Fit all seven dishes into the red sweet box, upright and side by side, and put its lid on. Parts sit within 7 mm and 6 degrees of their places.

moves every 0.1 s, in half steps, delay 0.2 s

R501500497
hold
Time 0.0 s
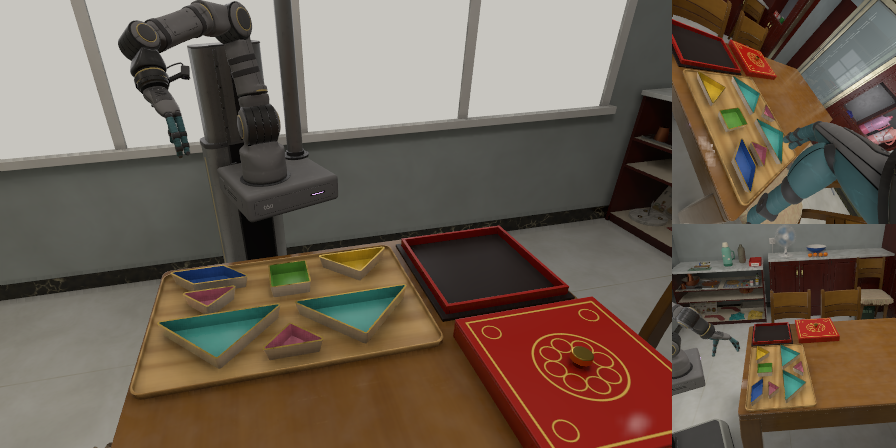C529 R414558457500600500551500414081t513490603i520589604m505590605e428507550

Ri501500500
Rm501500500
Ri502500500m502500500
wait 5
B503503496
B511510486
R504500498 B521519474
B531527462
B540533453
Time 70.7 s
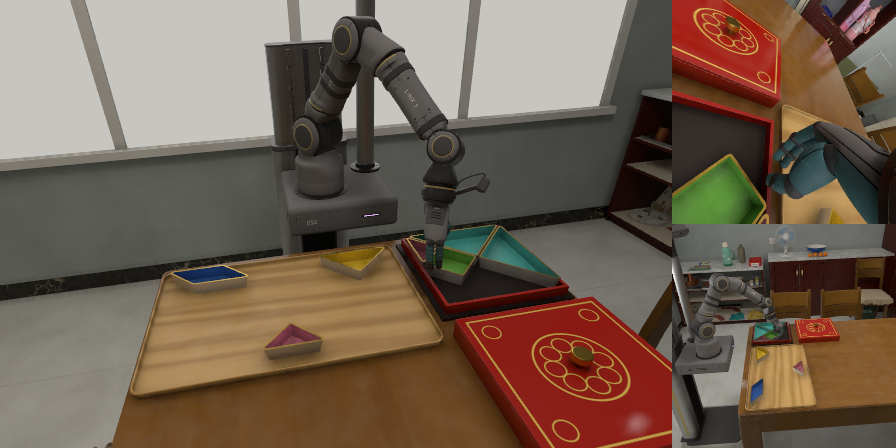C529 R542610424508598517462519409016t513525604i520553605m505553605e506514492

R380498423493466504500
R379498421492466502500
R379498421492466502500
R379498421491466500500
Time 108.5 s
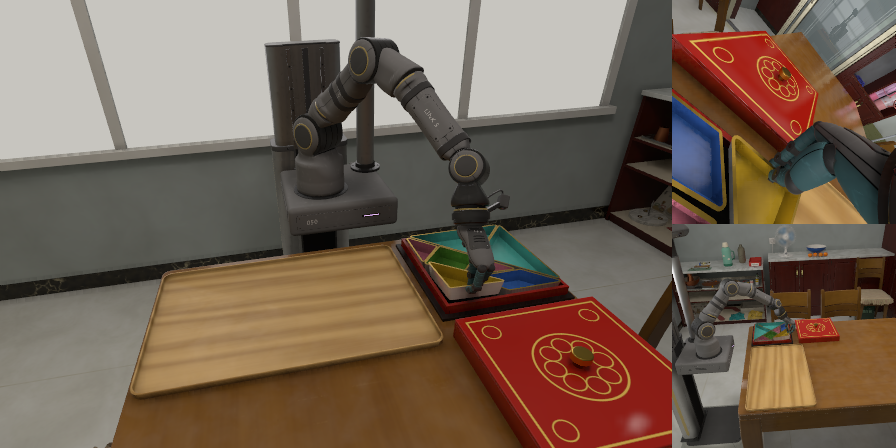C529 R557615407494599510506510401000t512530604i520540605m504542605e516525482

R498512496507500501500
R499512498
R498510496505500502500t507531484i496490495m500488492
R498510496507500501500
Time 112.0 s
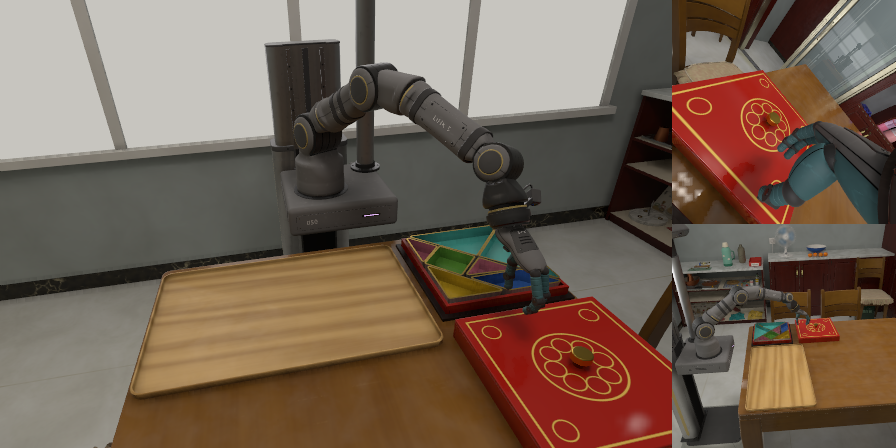C529 R570604385498600502525503403047t513509605i520569605m505569606e516536471

R512514476
R505508488499498498500
hold
hold
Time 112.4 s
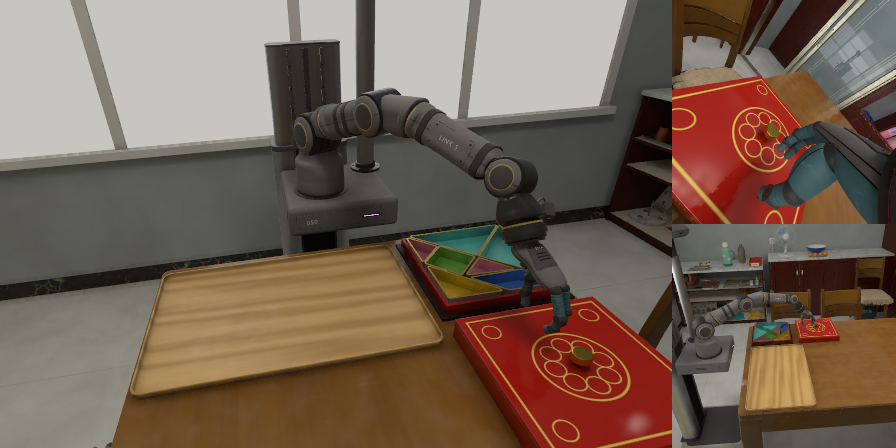C529 R574607378499600500527500404047t513509605i520569605m505569606e518547465

hold
B501501500
B509504500
R500498500 B522511500
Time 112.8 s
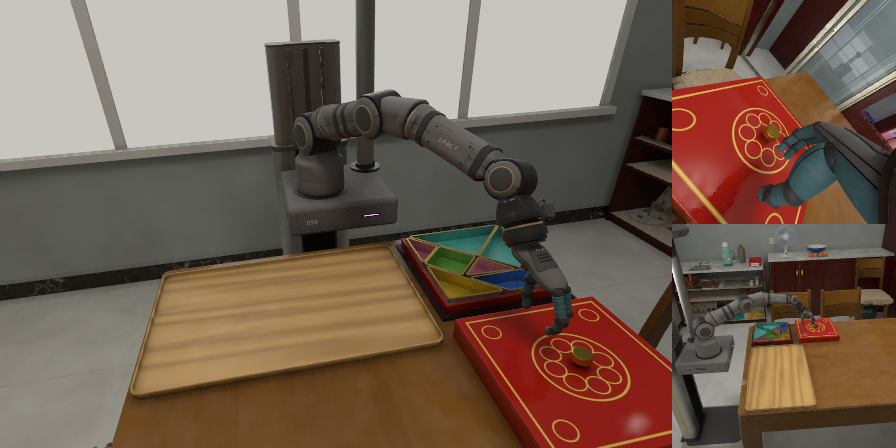C529 R574607378500600500528500404047t513509605i520569605m505569606e518548465

B533517500
B536518500
B529515500
B515508500
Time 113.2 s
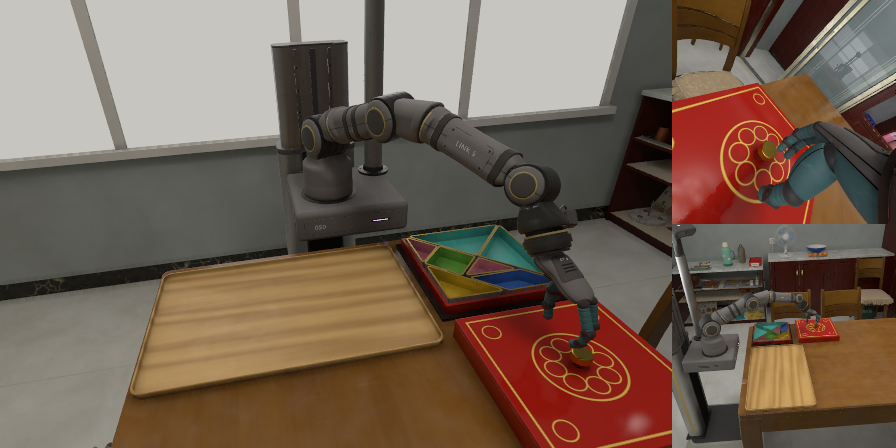C529 R583607367500600500528500404047t513509605i520569605m505569606e526548454

hold
hold
hold
hold
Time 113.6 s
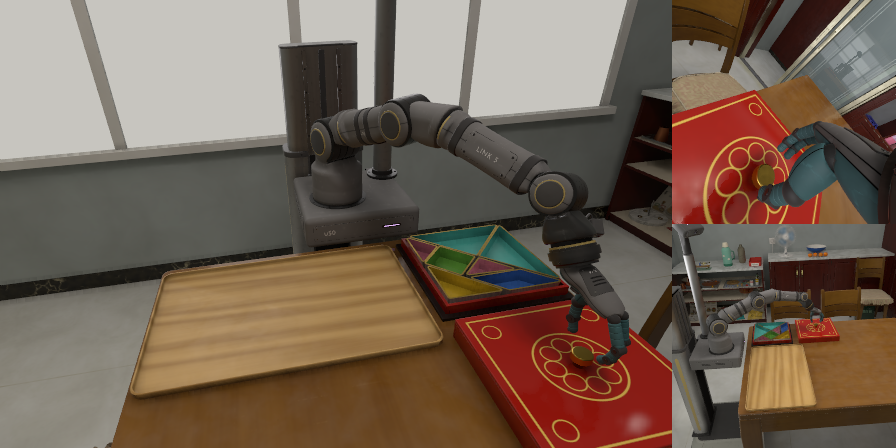C529 R585606364500600500528500404047t513509605i520569605m505569606e529548451

hold
hold
R497512499
R497526499
R497540499
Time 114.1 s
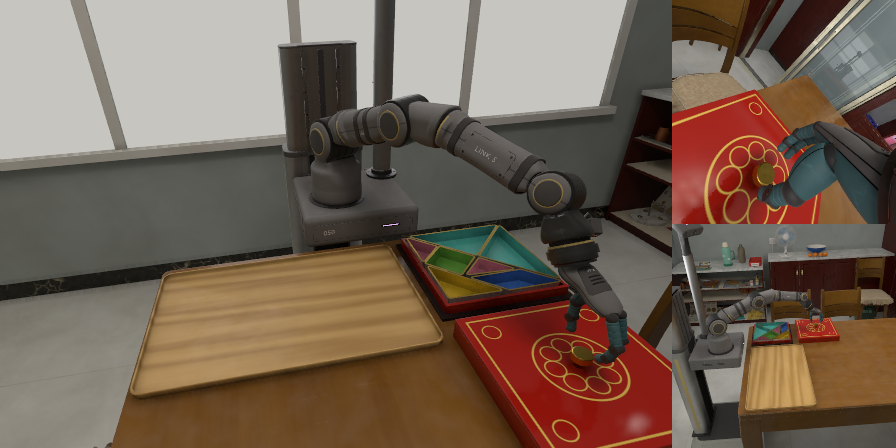C529 R585607364500600500528500404047t513509605i520569605m505569606e529548451

R500542500t500503500i500497500m500497500
R500540500t500506500i500495500m500495500
R500532500i500495500m500495500
R497518499t500505500i500495500m500494500
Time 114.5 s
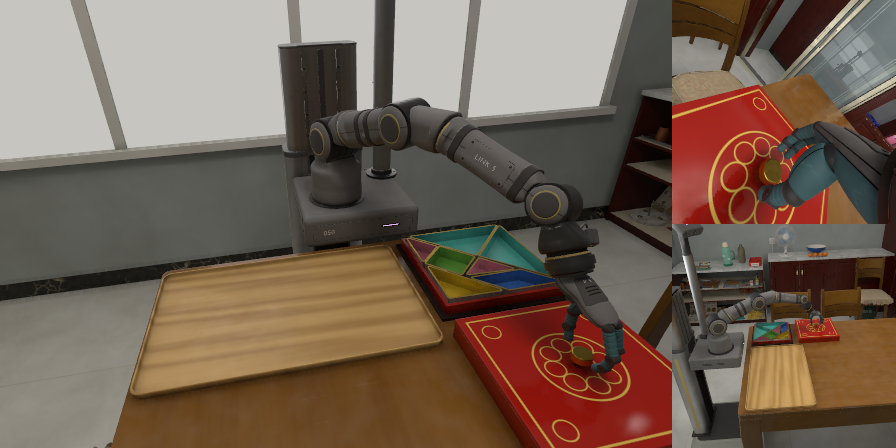C529 R585612364500600500528500404046t513510605i520569605m505569606e529550450

Rt500504500i500495500m500494500
Rt500504500i500494500m500494500
Rt499504500i500494500m500494500
Rt499504500i500494500m500494500
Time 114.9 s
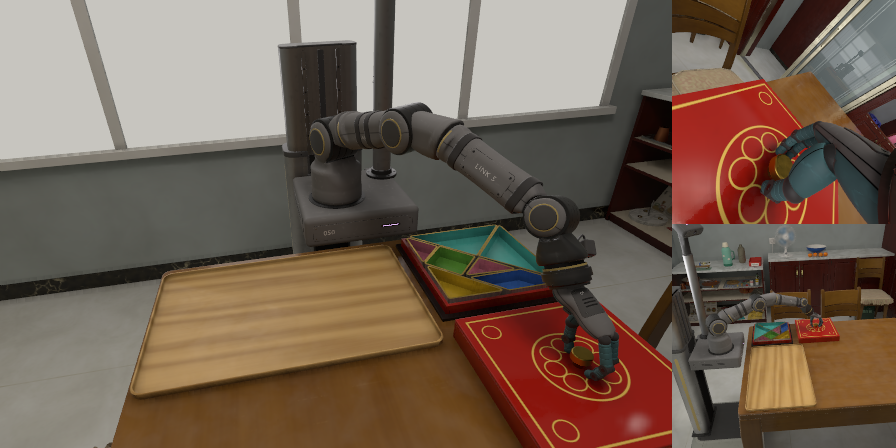C529 R585616364500600500528500404033t513516605i520562605m505561606e530552450

Rt500505500i500494500m500494500
Rt500505500i500494500m500494500
Rt500501500i500499500m500499500
Rt501508498i499496498m500497498
